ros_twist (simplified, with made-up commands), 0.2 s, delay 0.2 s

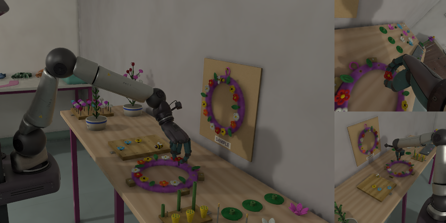R 519 -323 87, 0 0 -100, 28 -96 0, 24, tips 15 26 124, 24 65 126, 6 65 125, -10 43 56, -22 42 51. Base. Camera -92 -1206 557, 51 82 -26, 85 -52 3

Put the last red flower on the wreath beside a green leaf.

twist: {linear: {x: 0.012, y: -0.047, z: -0.017}, angular: {x: 0.02, y: 0.01, z: -0.02}}
gripper: {position: 0.009}
thumb: {thumb_x: 0.000, thumb_y: 0.000, thumb_z: 0.000}
index: {index_x: 0.000, index_y: 0.000, index_z: 0.000}
middle: {middle_x: 0.000, middle_y: 0.000, middle_z: 0.000}
ring: {ring_x: 0.000, ring_y: 0.000, ring_z: 0.000}
little: {little_x: 0.000, little_y: 0.000, little_z: 0.000}
cmd_vel: {linear: {x: 0.000, y: 0.000}, angular: {z: 0.00}}
